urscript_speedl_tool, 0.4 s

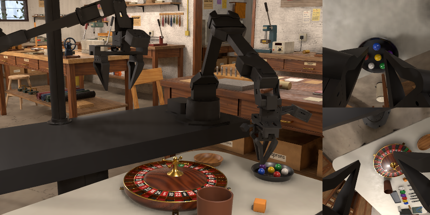R -109 158 970, -3 100 -4, 82 5 57, 66. L 262 347 946, 0 100 -1, 3 1 100, 30. Camera 1198, 0 22 98, 100 0 0

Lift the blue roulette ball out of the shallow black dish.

speedl(in_tool([0.000, 0.000, 0.000, 0.00, 0.00, 0.00]), a=5) # right
rq_move(0) # right
speedl(in_tool([0.000, -0.001, 0.011, 0.01, 0.00, 0.00]), a=5) # left
rq_move(139) # left
